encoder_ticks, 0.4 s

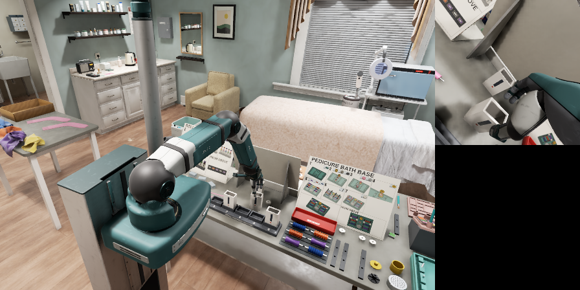R joints -80 76 72 -6 -13, 170 661 121, 14 0 -99, 0 100 0, 58, tips 15 11 124, 21 83 125, 5 84 125. Torso joints 904. Base. Camera 436 -417 958, -37 80 -46, 90 43 1
1138,2914,2872,1977,1901,58,15,11,124,21,83,125,5,84,125,904,0,0,2048

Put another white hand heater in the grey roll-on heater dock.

1138,2932,2859,1971,1902,51,15,16,124,21,80,125,5,83,125,904,0,0,2048
